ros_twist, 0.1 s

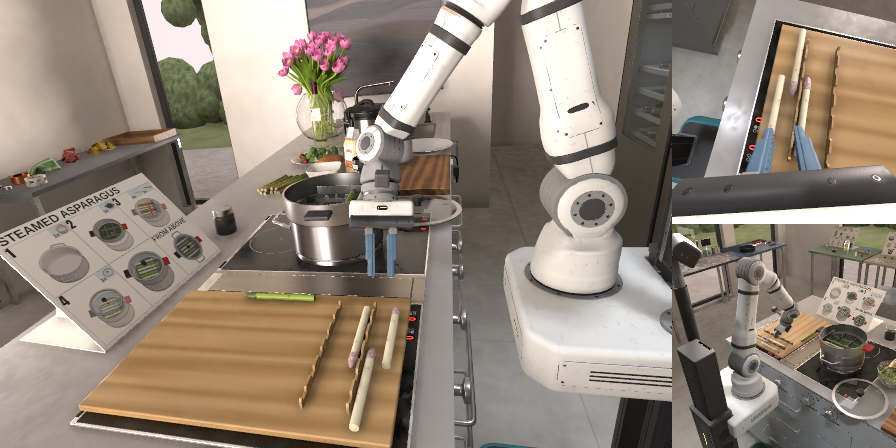R 403 137 1044, -2 53 -85, 96 25 13, 23. Base. Camera 286 784 1419, 26 -88 -39, -97 -23 -11

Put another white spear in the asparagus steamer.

twist: {linear: {x: -0.052, y: 0.069, z: -0.041}, angular: {x: 0.09, y: 0.40, z: -0.77}}
gripper: {position: 0.023}
cmd_vel: {linear: {x: 0.000, y: 0.000}, angular: {z: 0.00}}
